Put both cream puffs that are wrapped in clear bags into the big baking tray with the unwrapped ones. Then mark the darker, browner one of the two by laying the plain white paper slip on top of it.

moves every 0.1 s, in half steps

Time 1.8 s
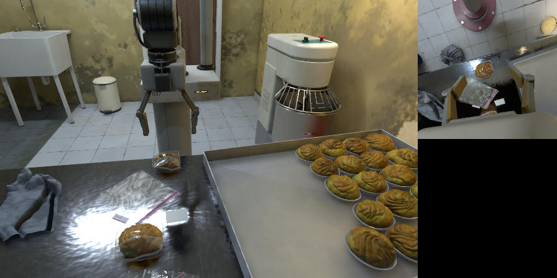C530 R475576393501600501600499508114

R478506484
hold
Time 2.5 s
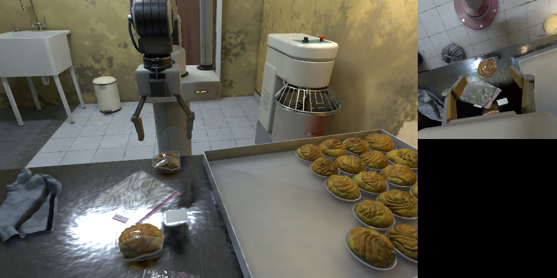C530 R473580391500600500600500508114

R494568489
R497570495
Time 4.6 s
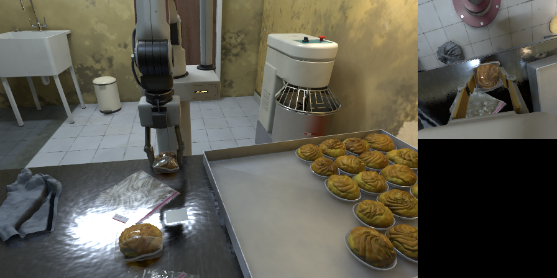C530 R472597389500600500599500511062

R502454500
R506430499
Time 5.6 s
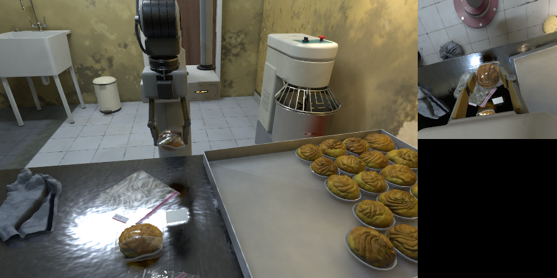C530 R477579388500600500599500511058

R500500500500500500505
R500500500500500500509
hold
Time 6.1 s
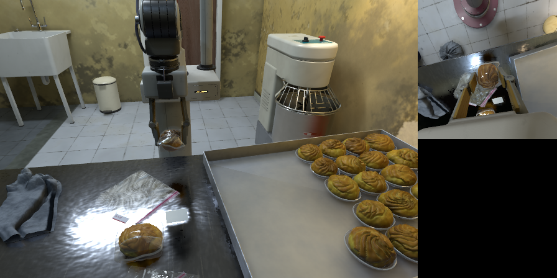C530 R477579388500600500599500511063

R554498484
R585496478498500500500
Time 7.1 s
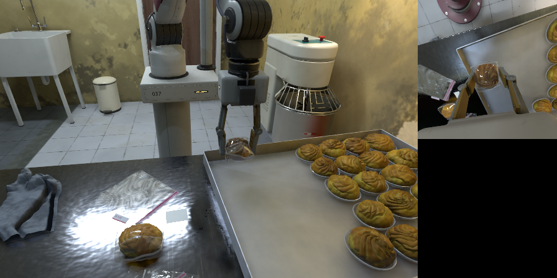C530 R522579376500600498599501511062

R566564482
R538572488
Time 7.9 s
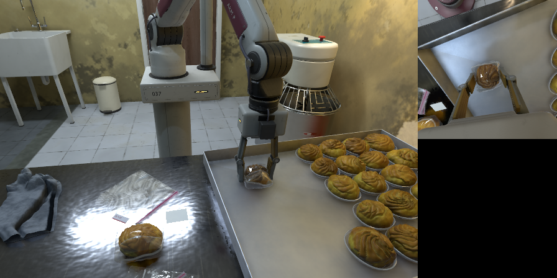C530 R532596373500600497599500511062

hold
R500500500500500500540
R500500500500500500540
R500500500500500500540
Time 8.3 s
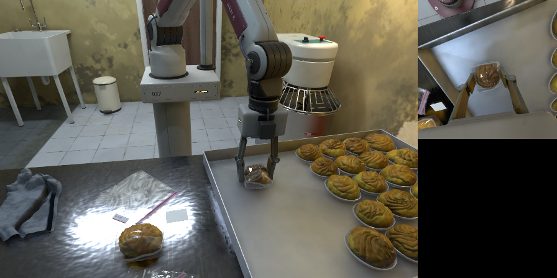C530 R532596373500600497599500511062

R500500500500500500540
R500500500500500500540
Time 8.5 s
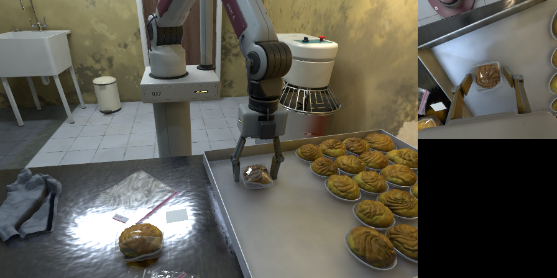C530 R532596373500600497599500511098

R500500500500500500517
hold
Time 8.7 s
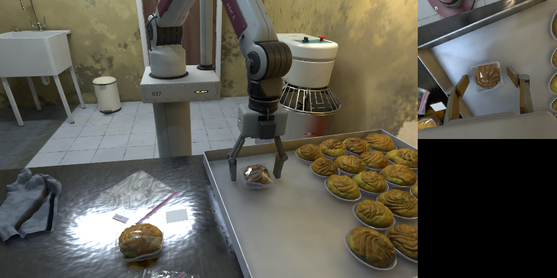C530 R532596373500600497599500511102

hold
hold
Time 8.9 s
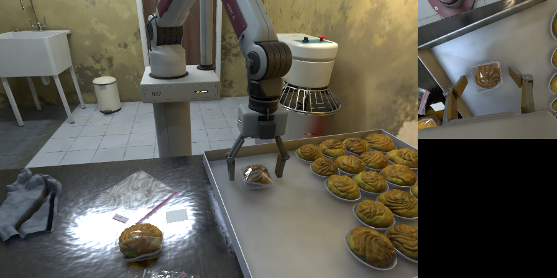C530 R532596373500600497599500511116

hold
R498486500
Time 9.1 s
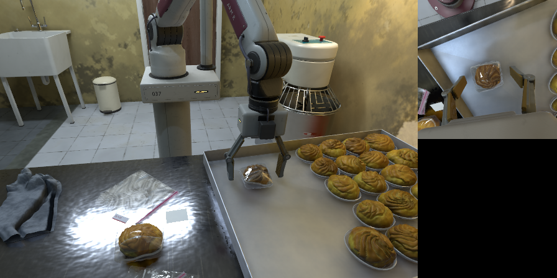C530 R532596373500600497599500511115

R498464502
R491434498
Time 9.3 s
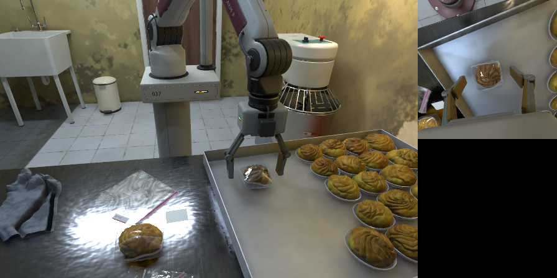C530 R532594374500600496599500511115

R481410490498500498500
R459410472496502499500
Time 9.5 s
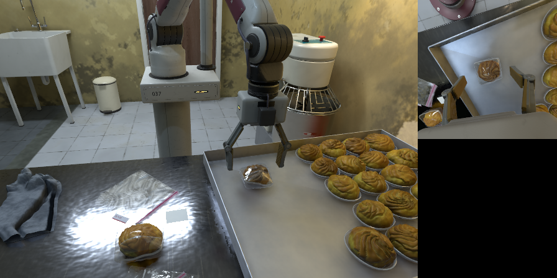C530 R530586373501600496599500511115

R436426456494504499500
R414456441494504499500
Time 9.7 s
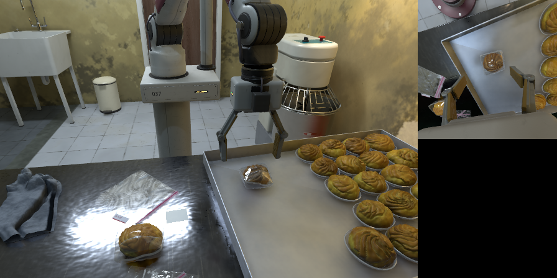C530 R525578369501600494600500510115

R404478433492506500500
R401496427490506500500
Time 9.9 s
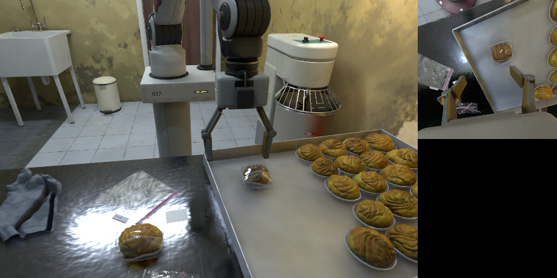C530 R516575363501600492600499508115

R401502427490506500500
R399504428490504500500
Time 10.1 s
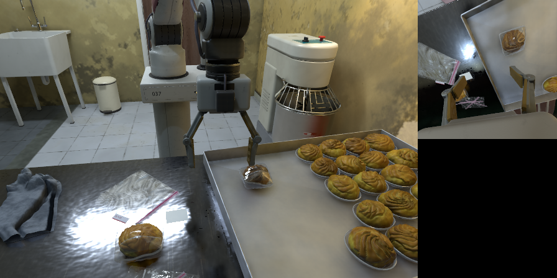C530 R507576356501599488600499506115

R399504428490504500500
R399504428488504501500
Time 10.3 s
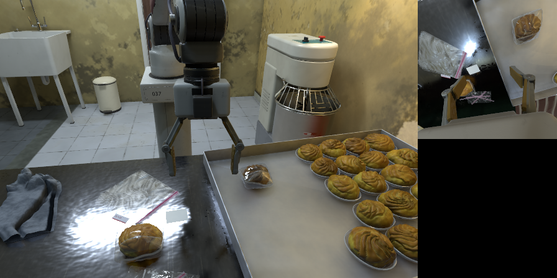C530 R497576350501599485600499505115

R401504429488506501500
R406502434490506500500
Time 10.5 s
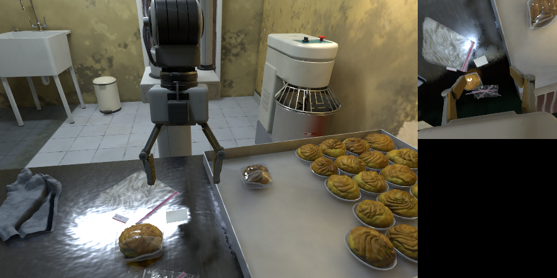C530 R488576343501598482600499504115

R415502438490504500500
R428502448492504502500
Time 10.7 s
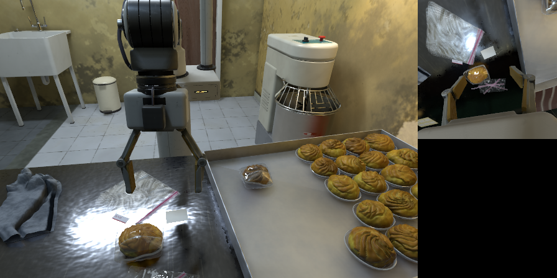C530 R480577337501598479600499502115

R442502457492504502500
R459502470
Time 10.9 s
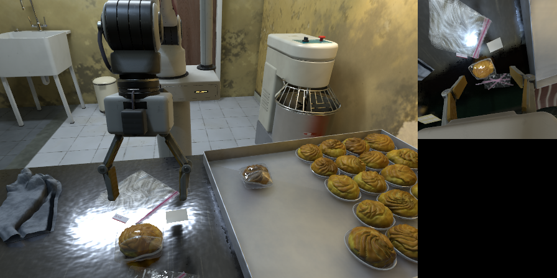C530 R474577333501597477600500501115

R478500484
R493500495
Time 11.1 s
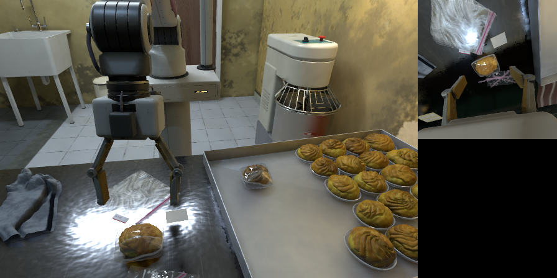C530 R471577331500597476600500500115

hold
hold
hold
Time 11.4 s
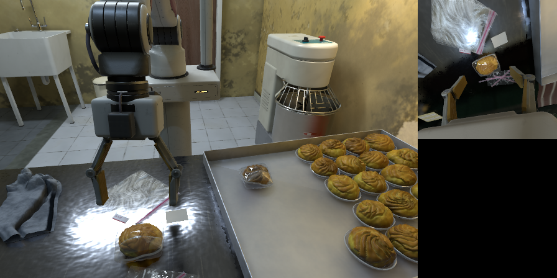C530 R471577331500597476600500500115

R500508498500492500500
R499520496502482500500
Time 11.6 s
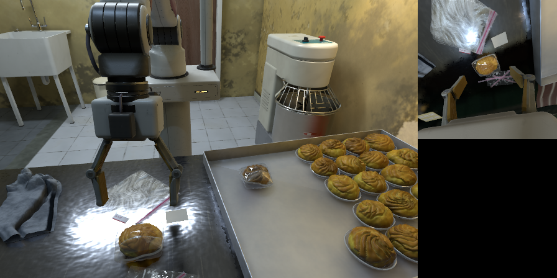C530 R471577331501597476600500503115

R496538493504474501500
R496552489506470501500
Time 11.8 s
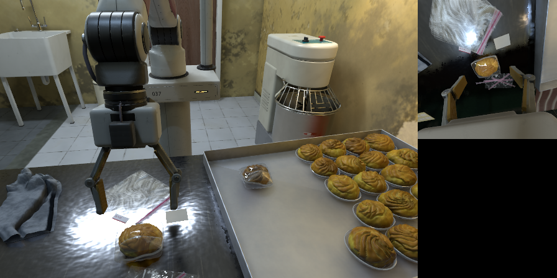C530 R471581330502597478599500512115

R497564486504476501500
R499570484502486500500
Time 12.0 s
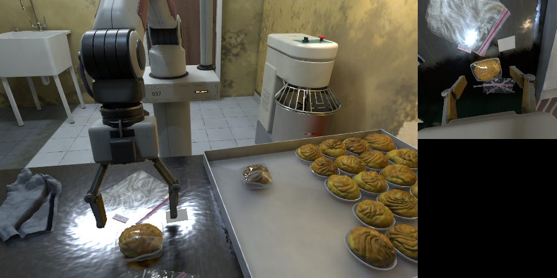C530 R470587328504598480598500520115

R503564487500494500500
R502552489
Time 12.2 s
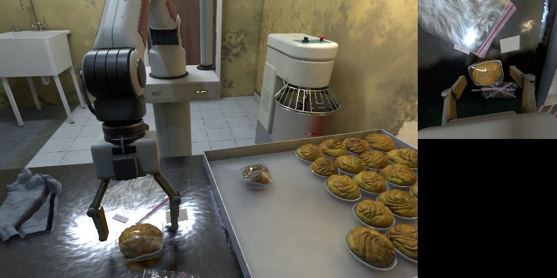C530 R471593327504598480598500521115

R501530494
hold
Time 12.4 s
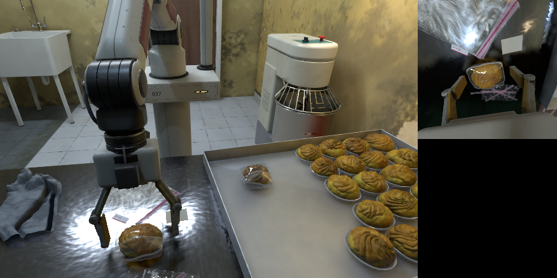C530 R471596327504598480598500521115

R500502498
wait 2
R500500502500500500460
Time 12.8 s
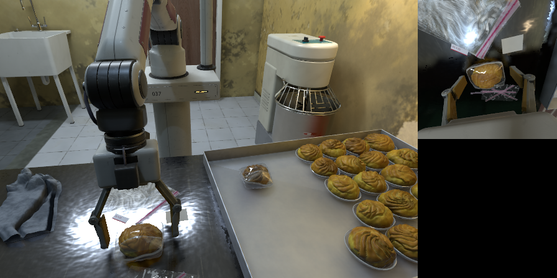C530 R471596327504598480598500521115

hold
hold
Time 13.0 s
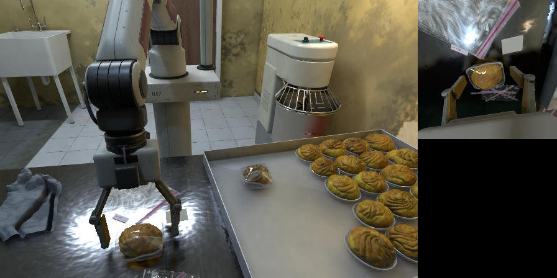C530 R471596327504598480598500521113

hold
hold
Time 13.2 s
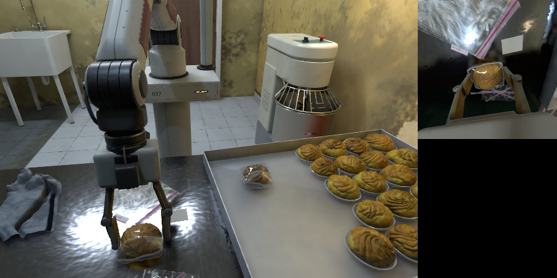C530 R471596327504598480598500521075

hold
R500488500
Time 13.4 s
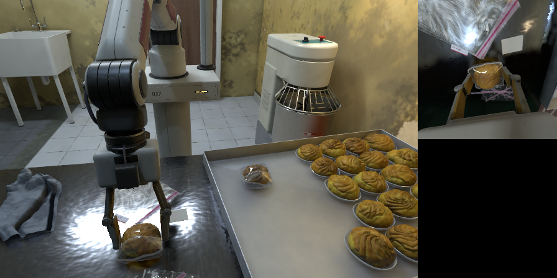C530 R471596327504598480598500521076

R500466498
R504440499
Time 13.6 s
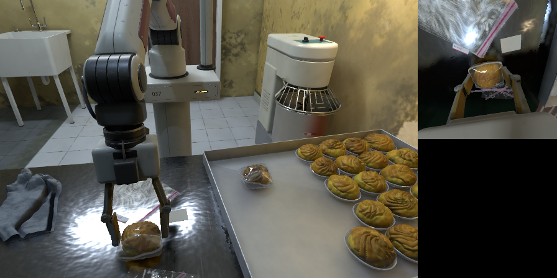C530 R471592327504598480598500521075

R508422500
R519422502
